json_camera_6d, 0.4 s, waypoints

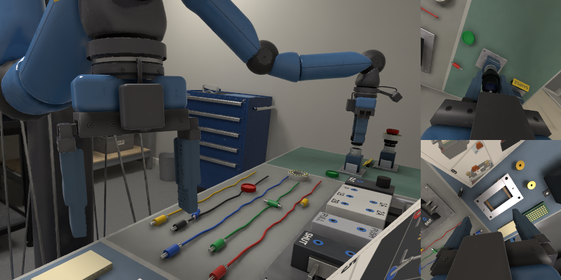R -70 65 295, 3 99 11, -88 8 -47, 94. L 453 -8 950, -7 98 21, 29 -18 94, 38. Base. Camera 273, 7 -98 -21
{"right": {"position": [-0.070, 0.065, 0.295], "rotation": [0.476, 0.085, -0.875, -0.879, 0.083, -0.470], "gripper": 0.094}, "left": {"position": [0.453, -0.008, 0.950], "rotation": [-0.955, -0.127, 0.267, 0.287, -0.181, 0.941], "gripper": 0.038}, "base": [0.000, 0.000, 0.000]}

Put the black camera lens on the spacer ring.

{"right": {"position": [-0.070, 0.065, 0.295], "rotation": [0.476, 0.085, -0.875, -0.879, 0.084, -0.470], "gripper": 0.094}, "left": {"position": [0.453, 0.000, 0.951], "rotation": [-0.955, -0.128, 0.269, 0.289, -0.180, 0.940], "gripper": 0.001}, "base": [0.000, 0.000, 0.000]}
